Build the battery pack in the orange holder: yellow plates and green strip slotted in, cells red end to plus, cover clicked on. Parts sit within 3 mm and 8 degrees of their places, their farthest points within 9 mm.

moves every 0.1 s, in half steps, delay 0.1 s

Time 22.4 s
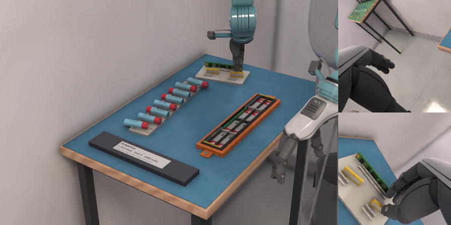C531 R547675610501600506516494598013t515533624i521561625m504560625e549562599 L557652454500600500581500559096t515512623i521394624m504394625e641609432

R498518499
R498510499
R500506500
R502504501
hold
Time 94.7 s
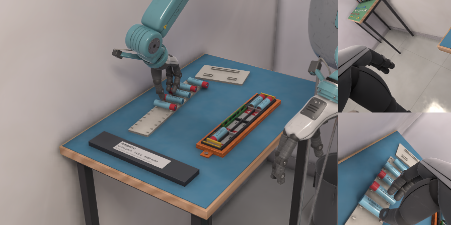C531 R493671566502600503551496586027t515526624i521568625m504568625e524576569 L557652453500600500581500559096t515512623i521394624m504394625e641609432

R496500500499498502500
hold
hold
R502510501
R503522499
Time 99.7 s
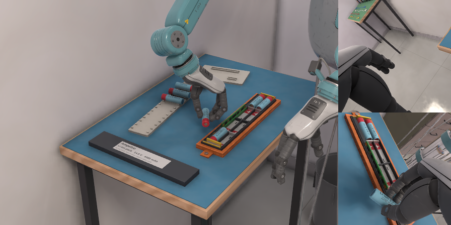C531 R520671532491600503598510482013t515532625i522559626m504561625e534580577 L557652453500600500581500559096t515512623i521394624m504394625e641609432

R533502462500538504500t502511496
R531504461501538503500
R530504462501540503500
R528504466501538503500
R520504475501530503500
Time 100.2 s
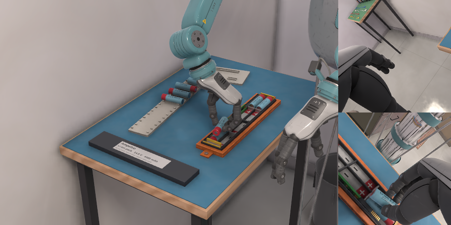C531 R529672522489599507585513449012t515532624i522559626m504561625e538581579 L557652453500600500581500559096t515512623i521394624m504394625e641609432

R512502484501520503500
R504502493499512502500
hold
R500500500500500500500
hold
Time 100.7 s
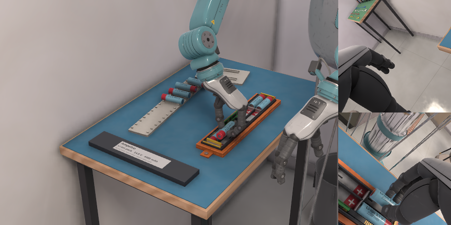C531 R530673520488599509579514440012t515532624i522559626m504561625e540581580 L557652454500600500581500559096t515512623i521394624m504394625e641609432

hold
R500502500501500498500
R500506500504500498500
R500512500
R500518500
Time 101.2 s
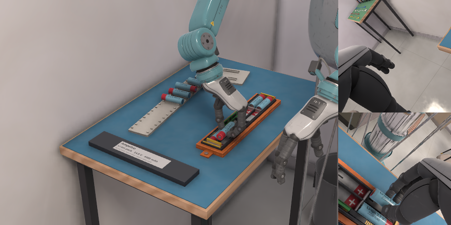C531 R530674520489599510579515441012t515532624i522559626m504561625e540583579 L557652453500600500581500559096t515512623i521394624m504394625e641609432

R499516502
R500512500t502508498i499494498m500498499
R500508500t501503500i500498500m500499500
Rt500499500i500501500m500501500
Rt500499500i500501500m500502500
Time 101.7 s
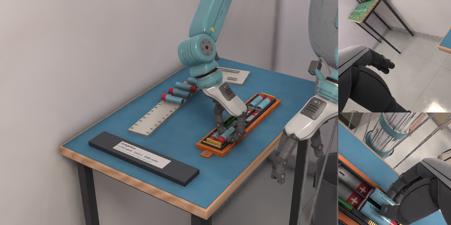C531 R530677520489599510579515441014t516532624i522561626m504561625e540584578 L557652453500600500581500559096t515512623i521394624m504394625e641609432

Rt500498500i500501500m500502500
Rt500497500i500502500m500503500
R500500500t499496500m500502500
Rt499495500m500501500
hold
hold
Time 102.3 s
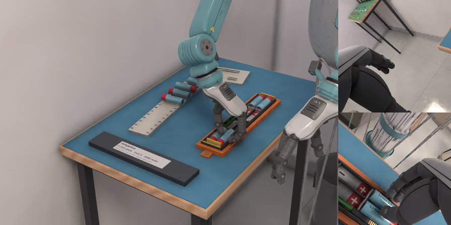C531 R530677520489599510579515441018t515530624i522563626m504564625e540584578 L557652453500600500581500559096t515512623i521394624m504394625e641609432

Rt500497501
Rt500497501
hold
R499500502t500499501i499495499m500498500
R499492502498500496500t500503500i499492499m500495500
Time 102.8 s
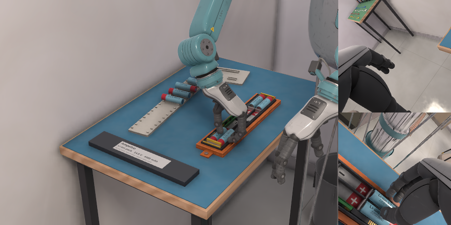C531 R530677520489599510579515441019t515529624i522563626m504564625e540584578 L557652453500600500581500559096t515512623i521394624m504394625e641609432

R498484503494500494500t500504500
R496482500490500489500t500505500i500495500m500495500
R491484495487498487500t500504500i500495500m500495500
R487492490489498488500t500504500i500495500m500495500
R489498488493500493500t500504500m500495500
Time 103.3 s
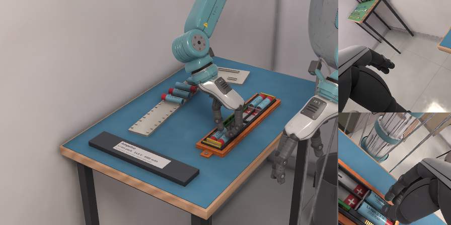C531 R529673520497600503580504441006t515534624i521553626m504557625e539583578 L557652454500600500581500559096t515512623i521394624m504394625e641609432

R494506491496500495500t500504500m500495500
R499512497t500504500m500496500
R500516500500500500500t500504500
R500518500t500505500
R498518499t500501500
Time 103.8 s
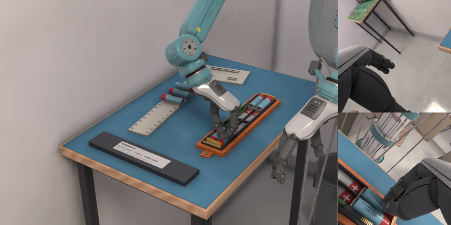C531 R528676518500600500580500440000t515539625i521551626m504551625e539586575 L557652454500600500581500559096t515512623i521394624m504394625e641609432

R497516501t500507498i500494498m500498500
R496516502t502517493i499488495m500496499
Rt502522490i498485493m500494498
R495514504t502517493i498490495m500496499
Rt501511496i498494498m500498500
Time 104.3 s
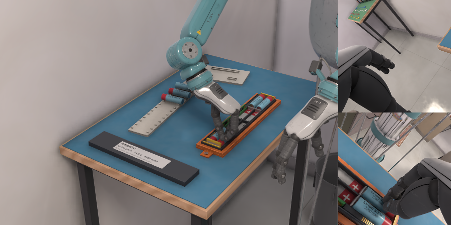C531 R529676518500600499580499441000t515540624i523548625m504548623e539586575 L558652454500600500581500559096t515512623i521394624m504394625e641609432

R498512503t501507498i497497499m500501501
R498502503t501505499
R498488503i499497498m500502501
R496474507500496500500t501501499i500502500m500506502
R495468511500490500500t501493500i501512502m499514502
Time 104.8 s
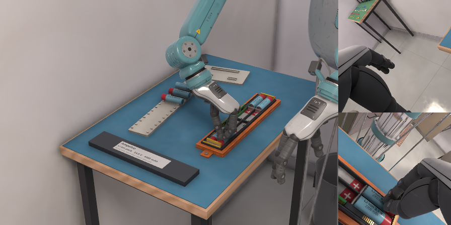C531 R528675518500600500581500441000t514540624i521548625m504548624e539584576 L557652453500600500581500559096t515512623i521394624m504394625e641609432

R489480521500480500500t501487500i501516501m499520502
R481492531500470500500t501488500i501518501m500515500
R476498542501464498500i500515500m501508500
R476500546501462498500i499507499
R475502548500460500500
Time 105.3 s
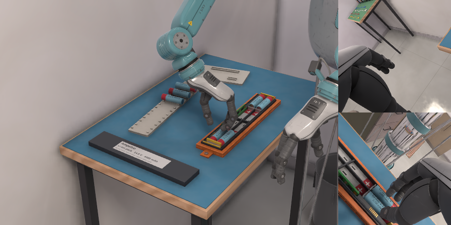C531 R523671527500600500592500462026t515527624i522568627m504567625e534581576 L557652453500600500581500559096t515512623i521394624m504394625e641609432

R475502548500460500500
R473500547501462498500
R474500545501462498500
R474500545500460500500
R476500546500460500500
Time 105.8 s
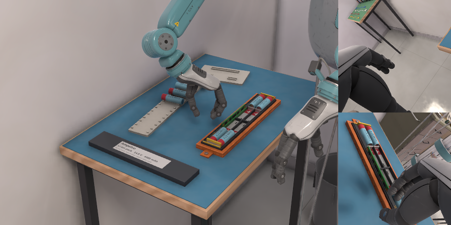C531 R517671538501600500600499494026t515526624i521568625m504568625e531580573 L557652453500600500581500559096t515512623i521394624m504394625e641609432

R473500547501460498500
R475500548503462499500
R474500545500462500500
R474500545500460500500
R475500548500460500500
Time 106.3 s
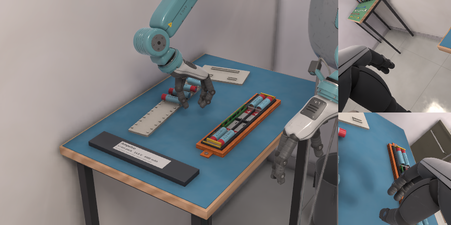C531 R510671552502600500594498534026t515526624i521568625m504568625e528578572 L557652453500600500581500559096t515512623i521394624m504394625e641609432

R475500548502462501500
R474500545502462501500
R474500545501460498500
R476500546501460498500
R476500546502462501500
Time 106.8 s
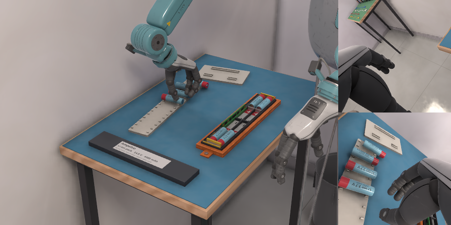C531 R503671564503600502575497566026t515526624i521568625m504568625e526575573 L557652453500600500581500559096t515512623i521394624m504394625e641609432

R475500544502462501500
R479500538500466500500
R485500528500474500500
R491498518500484500500
R496500507500492500500
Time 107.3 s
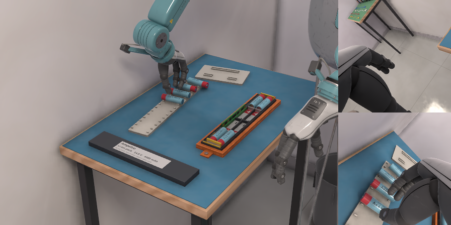C531 R497671574502600503552497585026t515526624i521568625m504568625e526573576 L557652453500600500581500559096t515512623i521394624m504394625e641609432

hold
hold
hold
R500510500
R500520500
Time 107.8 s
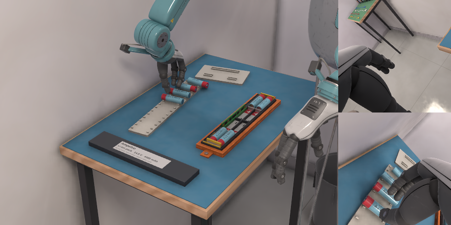C531 R497672575502600503551497586026t515526624i521568625m504568625e526573575 L557652454500600500581500559096t515512623i521394624m504394625e641609432

R501528498
R501532498
R500526500502498501500
R500516500
R500510500
